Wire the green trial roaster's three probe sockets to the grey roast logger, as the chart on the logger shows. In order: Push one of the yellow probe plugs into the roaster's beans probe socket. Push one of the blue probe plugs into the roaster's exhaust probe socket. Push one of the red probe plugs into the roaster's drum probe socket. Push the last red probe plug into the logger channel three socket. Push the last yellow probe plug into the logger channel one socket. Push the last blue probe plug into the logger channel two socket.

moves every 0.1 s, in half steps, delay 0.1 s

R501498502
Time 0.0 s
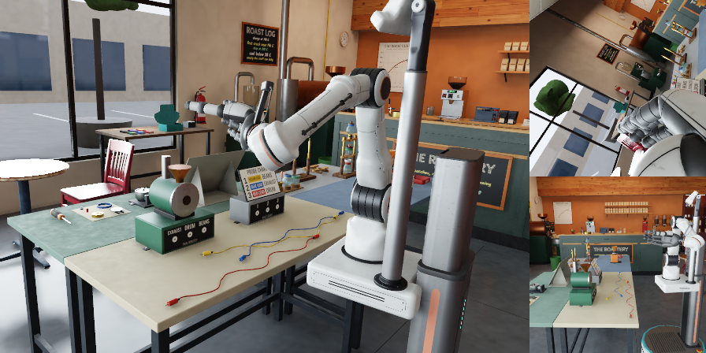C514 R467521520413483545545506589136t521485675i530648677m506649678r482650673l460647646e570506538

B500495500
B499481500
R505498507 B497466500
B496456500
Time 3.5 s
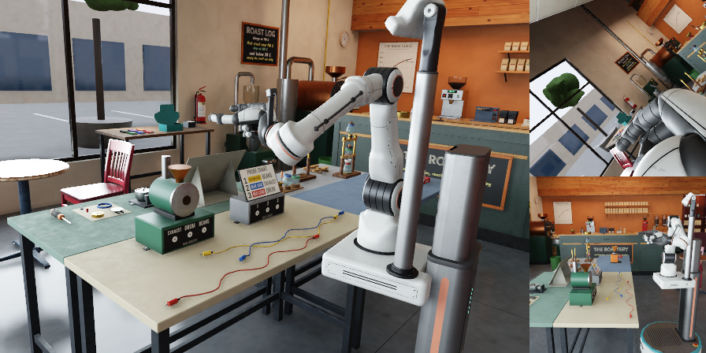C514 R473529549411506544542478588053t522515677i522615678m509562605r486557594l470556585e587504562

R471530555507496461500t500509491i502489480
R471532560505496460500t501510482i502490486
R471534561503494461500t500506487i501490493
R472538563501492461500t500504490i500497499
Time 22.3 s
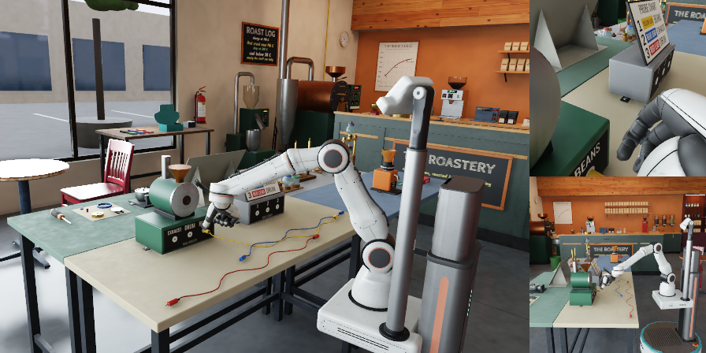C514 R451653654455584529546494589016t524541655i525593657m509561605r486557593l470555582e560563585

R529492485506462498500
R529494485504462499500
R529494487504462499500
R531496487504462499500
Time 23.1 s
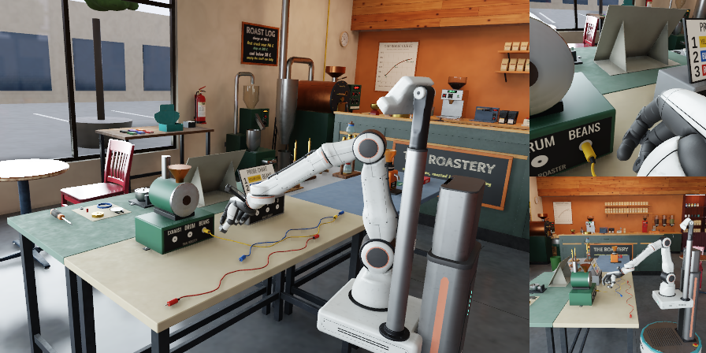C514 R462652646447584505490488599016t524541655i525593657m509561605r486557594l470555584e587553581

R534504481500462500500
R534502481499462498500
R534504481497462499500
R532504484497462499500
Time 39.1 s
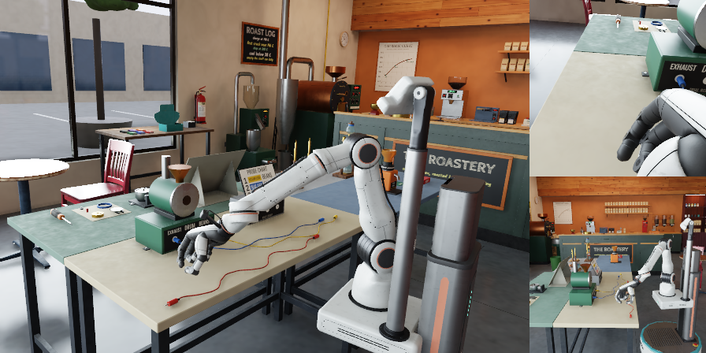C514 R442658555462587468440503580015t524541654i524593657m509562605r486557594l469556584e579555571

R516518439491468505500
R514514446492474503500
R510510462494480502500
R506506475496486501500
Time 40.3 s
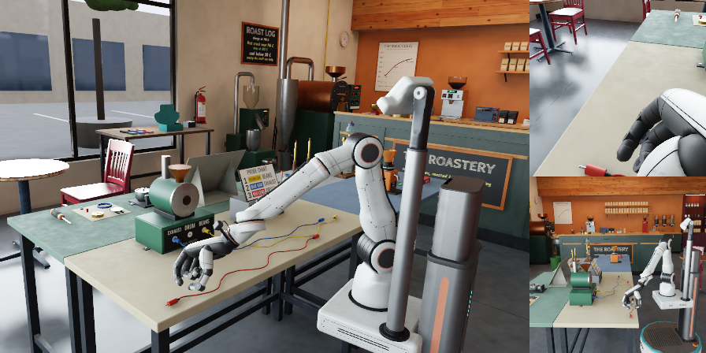C514 R445663540468584455423505564011t524543655i525590656m509561605r486557594l470556584e578555571

R474524486500502500500t500505498i501494498m500500499r500500499l500500499
R469530484t501512496i502488495m500500496r500500496l500500497
R472534487500502500500t500499501i500501501m500501501r500500501l500500501
R480534490r500500502
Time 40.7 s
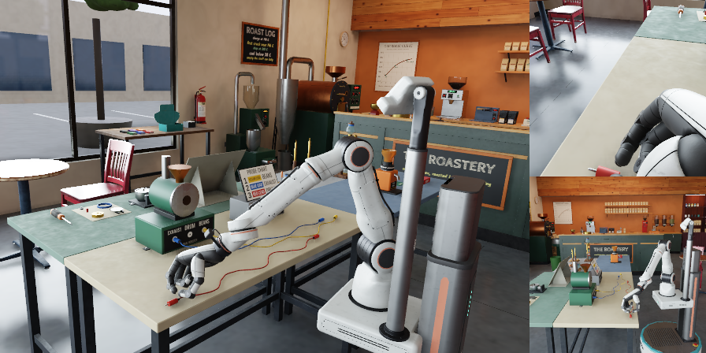C514 R439669537469584455424505564000t525551652i526582653m509561602r486557591l470556582e571557569

R490528495i499507503
R499520496
R502508499
Ri499502501
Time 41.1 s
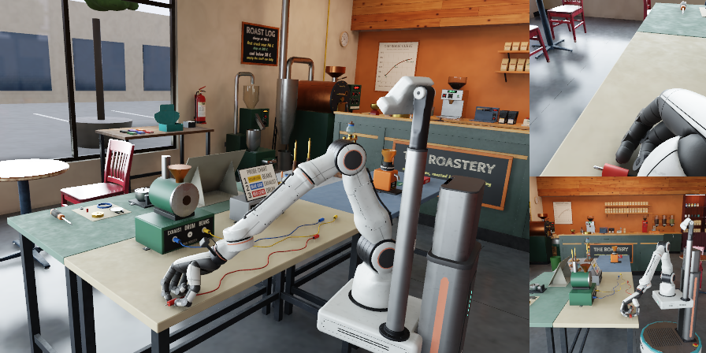C514 R437674536468584456424505565011t524543655i525588656m509562606r486557594l470556585e566559567

hold
hold
Rt500504500i499499502
Rt500506500i500497501
Ri500496501
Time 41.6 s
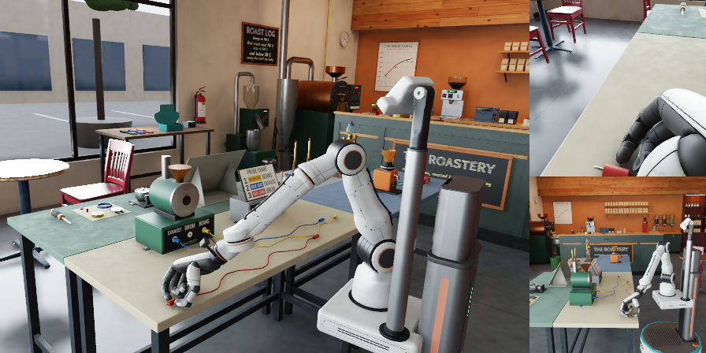C514 R436674536467584456424504565008t524546655i525588656m509562606r486557594l470556585e566560567

Rt500503500i500496501
Rt500503500i500496501
Ri500496501
Rt500499499i500499500
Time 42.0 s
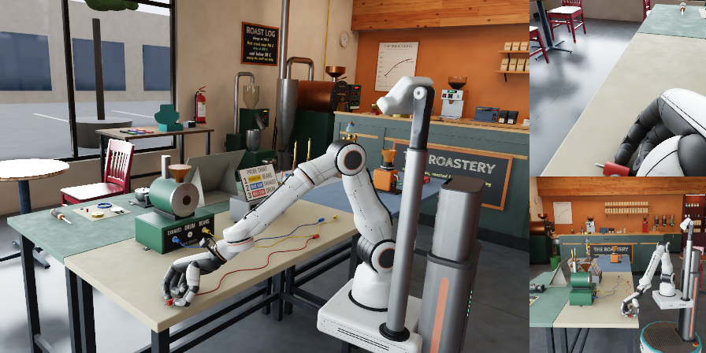C514 R436674536467584456424505565002t524550655i525584656m509562606r486557594l470556585e566560567

Rt501503497i501497498m500500497r500500498l501500498
Rt501506496i501494497m500499495r500500496l501500496
Rt501508497i501493497r500500496
Rm500500495r500500496l501501496
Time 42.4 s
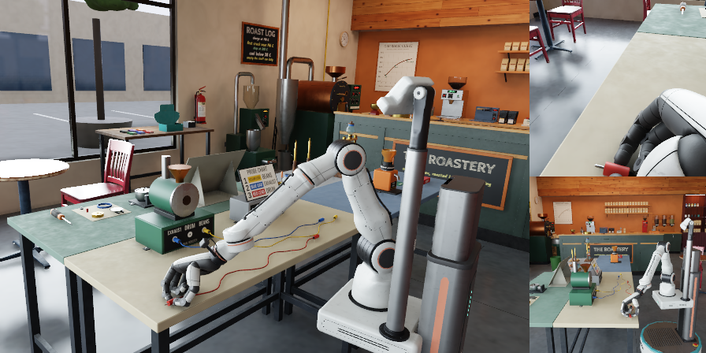C514 R436674536468584456424505565001t525550654i526582655m509562603r486557592l470556582e566560567

Ri501493498m500500495r500500496l501501496
Rt501507497m500500496r500501496
Rt501508497m500500496r500501496l500501497
Rm500500496r500501496l500501497
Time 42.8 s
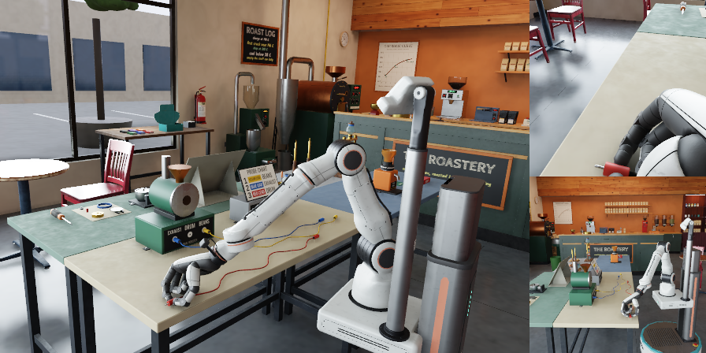C514 R436674536468584456424505565000t525551654i526582655m509562596r486557586l470557578e566560567

R504502501m500500496r499501496l500501497
R504492501498500501500m500501496r499501497l500501497
R505478502499502503500
R505456513500508506500t501507498m500502498r500502498l500501498
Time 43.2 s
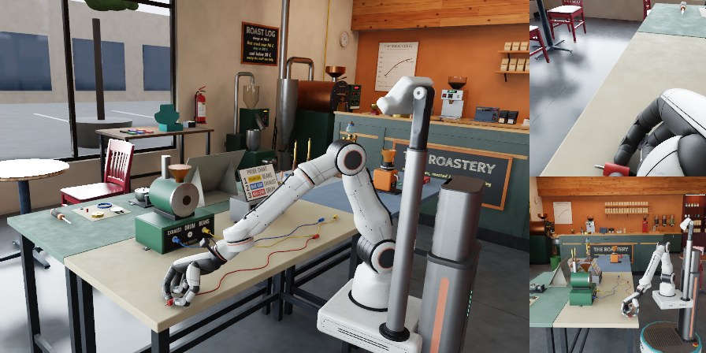C514 R437673536467583455424505565000t525551654i526582656m509562591r486559581l469559573e567559567

R506444528500516506500t501504499i501496498l500501499
R506448553502524506500t500503499r500502499
R508460576503532503500t500504498
R511470590504536501500t501505498i501495498
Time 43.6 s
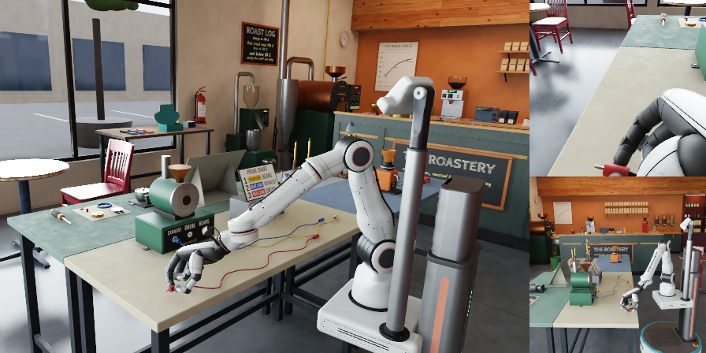C514 R437663545458582462434501575001t524551654i526582656m509564589r486561580l469560572e574556569

R511474594504538501500t501506497i500494497
R509478595504540501500t501507497i500493497
R508482593504540499500t501508497i501492496
R510484592504540499500
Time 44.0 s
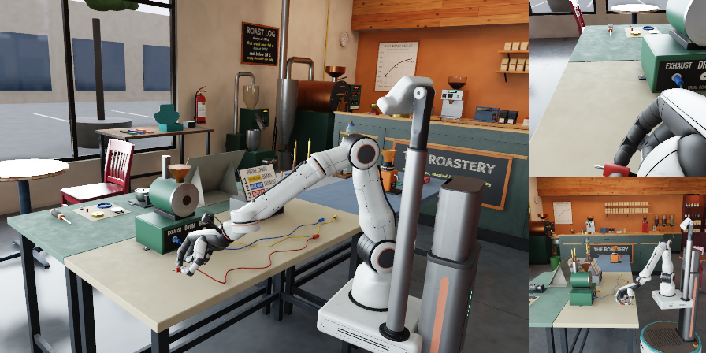C514 R438657565448582477457499590001t524551654i526582656m509564589r486561580l469560572e576555571

R510486592504540499500
R509488590504540499500t501508497i501491496
R507492589503540497500
R507496589503540497500
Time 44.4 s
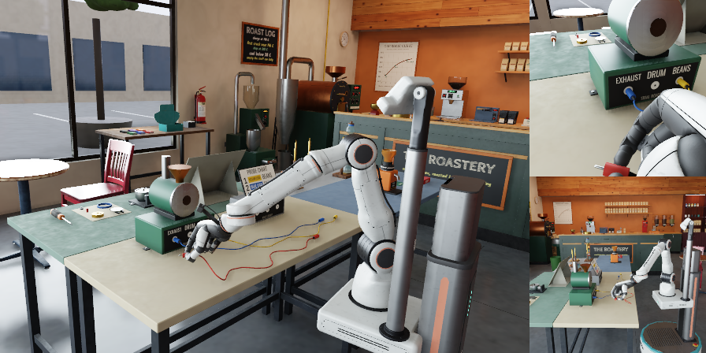C514 R440655586445583493485498599000t524551654i526581656m509564589r486561580l469560572e573556572

R509498588501540497500
R508500586501540497500
R507502585501540497500
R506504581501540497500
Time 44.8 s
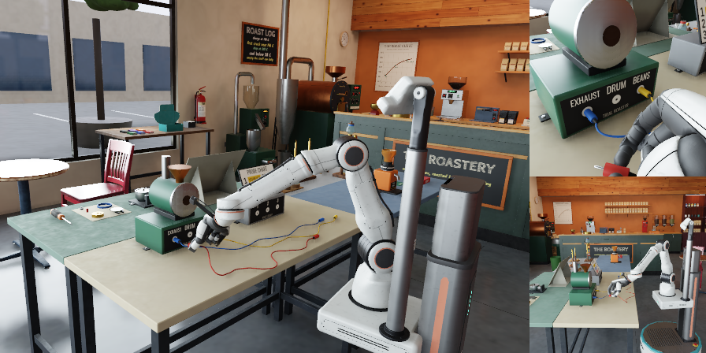C514 R441654605447584509513498599000t524551654i526581656m509564589r486561580l469560572e566559574

R507504583502540499500
R505506579502540499500
R505508577500540500500
R502512576498538501500
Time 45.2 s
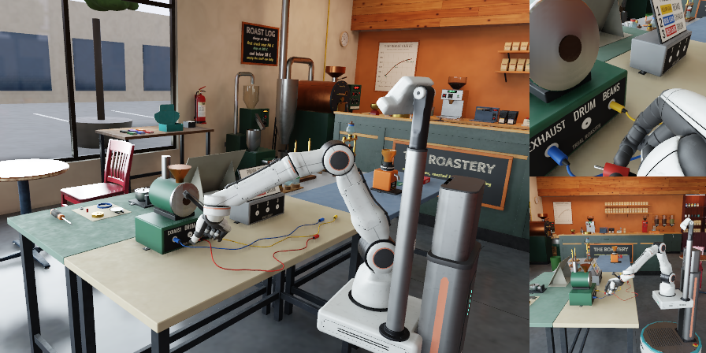C514 R442656623453585524542498591000t524551654i526581656m509564589r486561580l469560572e556564577

R499514573499536503500
R490518559499532503500
R484522544501526502500
R481522530501518502500
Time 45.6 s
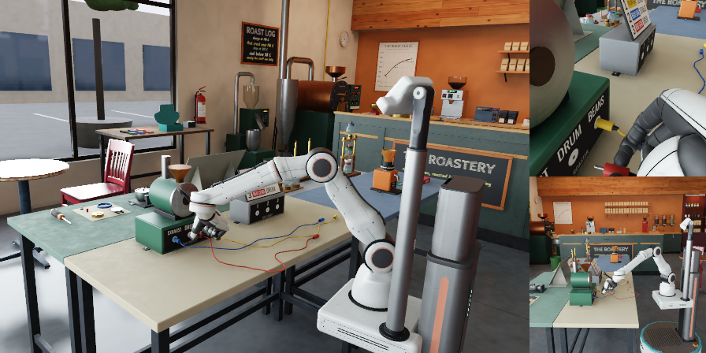C514 R440659637459585534563500577000t524551654i526581656m509564589r486561580l469560572e544573581

R484518521501510502500
R491508510
hold
Rt501507497i501493496
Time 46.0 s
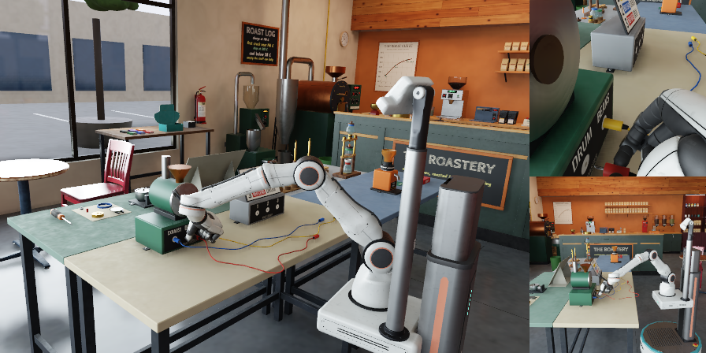C514 R437663641461585536569500573000t524551654i526581656m509564589r486561580l469560572e540577582

Rt501504499i501495498r499501499
Rt501503499i501496498
Rr499500500
Rm500500501r500500501l501499501
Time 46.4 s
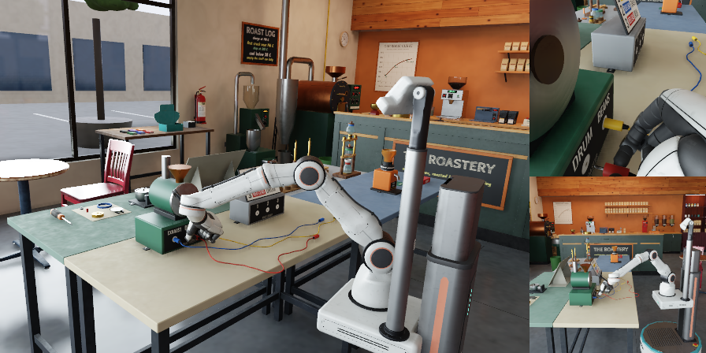C514 R437663641461584537568500573001t525550655i526582657m509564589r485561579l469560572e540577582

R505496502
hold
R503498501
hold
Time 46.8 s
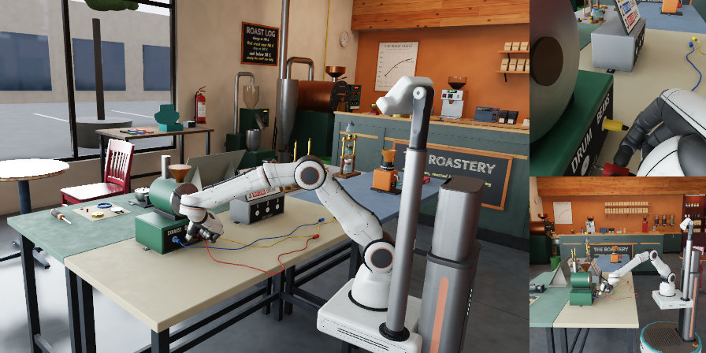C514 R438663641461584537568500573001t525550655i526581657m509564590r486561580l469559573e540576582

hold
hold
R501496502t501506498i501494497
R497496503t501508497i501492496
R494498506r500500499
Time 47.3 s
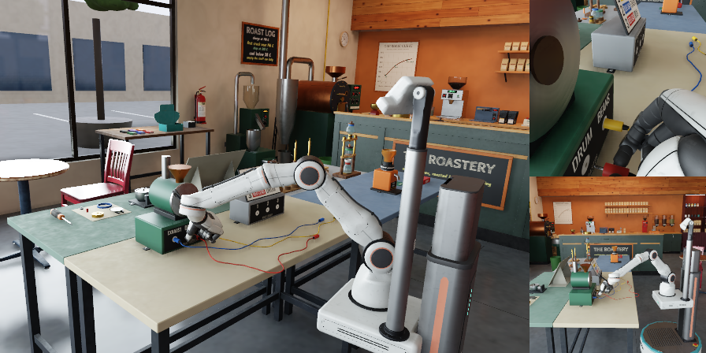C514 R437663641461584537568500573001t525550655i526581656m509564590r486561580l469559573e540577582

R494498506t501508497m500500499
R496498506
R498498505
R496498506
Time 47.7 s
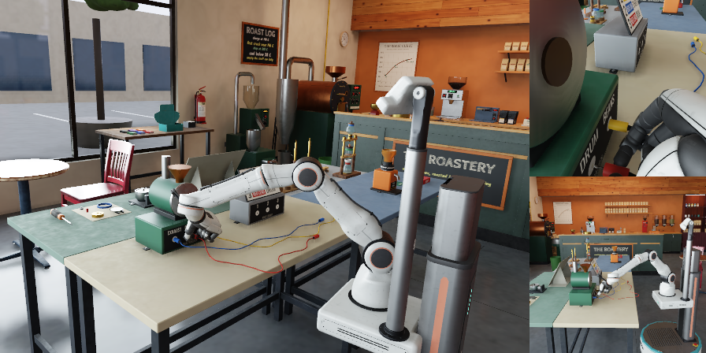C514 R436663643461585536568500573000t525551655i526581656m509564589r486561580l469559573e539578583

R496496506
hold
hold
R501498502
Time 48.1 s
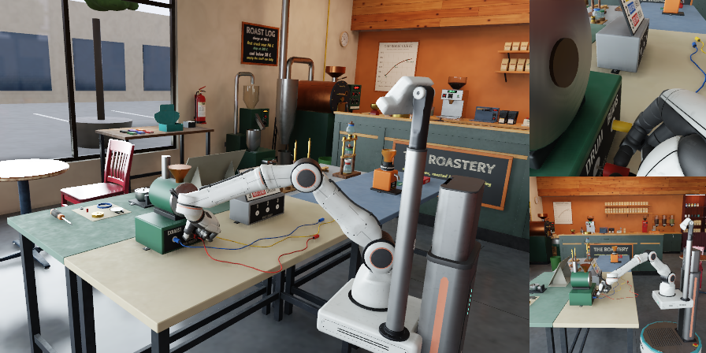C514 R435663643461585537568500573000t525551655i526581656m509564589r486561580l469559573e538579583

hold
Rt501509496i502490495
R498498505t502514494i503486492
R494496506500502500500t503519491i504482489
R490496508t503522489i504479487
R488496509t504524487i504476484l500501500
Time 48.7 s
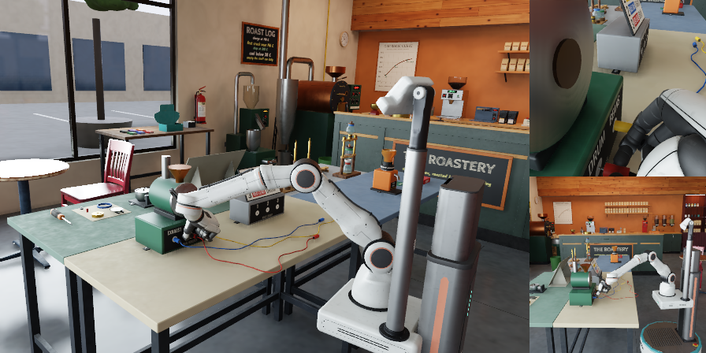C514 R434663644461585537569500573000t525552655i527581656m509564589r486561580l469559573e537580583

R486494509t505527485i504473482
R486494509t506529483i505471479
R486494509
R486494509
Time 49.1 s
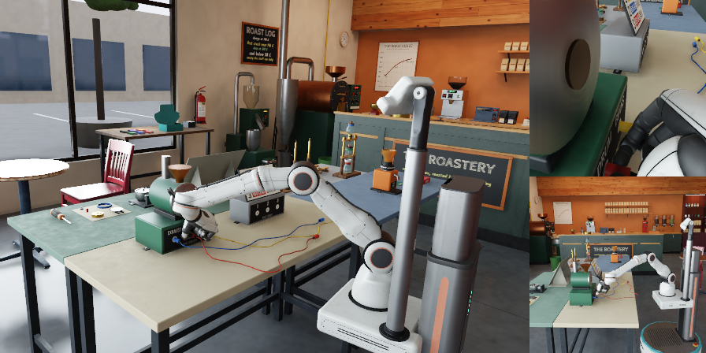C514 R432663645462585537570500572000t523553654i526582656m509564589r486561580l469560572e535582584

Rt506529482i506471481
hold
hold
R495494504
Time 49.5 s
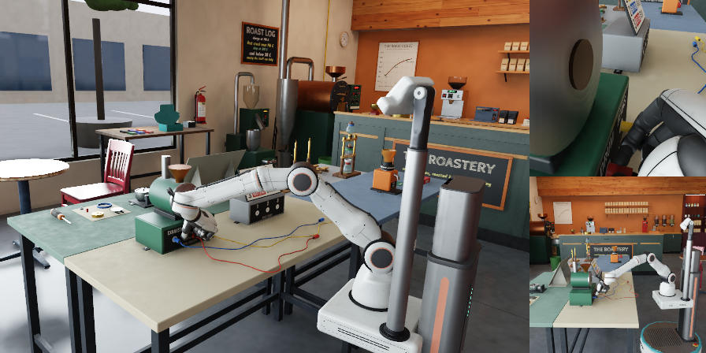C514 R432663646462585537570500572000t521553654i526582657m509564589r486561580l469560572e535582584

R500494500
R502496499
R506496498
hold
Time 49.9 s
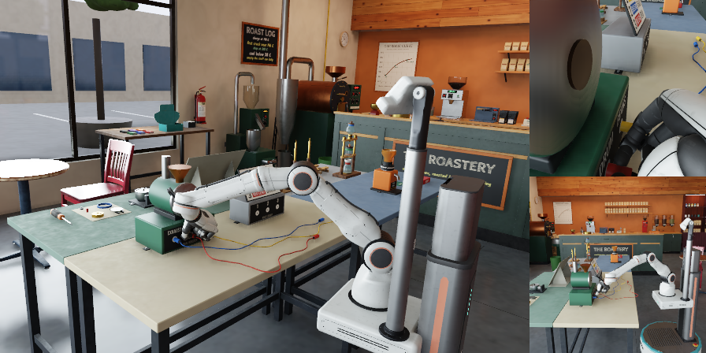C514 R432663646461584537569500572000t522553654i526582657m509564589r486561580l469560572e536581584

hold
R502496499t505523487i504477486
Rt501508496i501492496
R502494499t500499500i499500500
Rt500498500i500501500
R504496499t500498500i500502500
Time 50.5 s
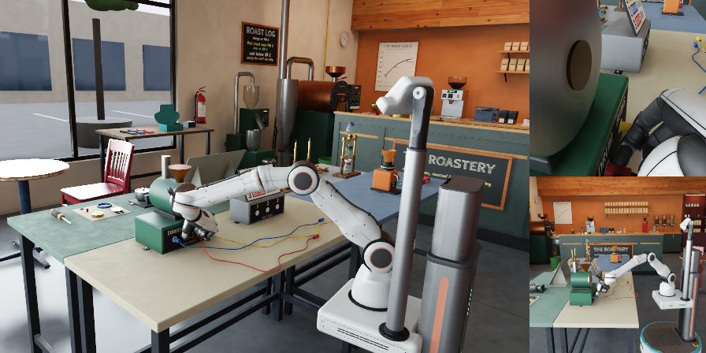C514 R432662645461585537569500572001t522552655i525583658m509564589r486561580l469560572e536581584

R506494498t500498500
R509482495t500495500i499505499m500499502r500499502l500499502
R516470492499500503500t501491500i499509499m500499508r500498506l500500504
R533456492498504505500t502492500m500497510r500498505l501498505
